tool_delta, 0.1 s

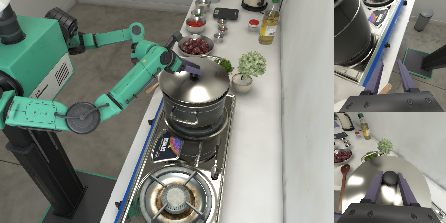R 84 658 826, 70 60 38, 47 0 -88, 41. L -130 827 939, 9 78 -62, -99 0 -15, 40. Camera 988, -2 73 68, 100 3 0

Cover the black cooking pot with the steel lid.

R489501507500500500490 L502500500500500500500
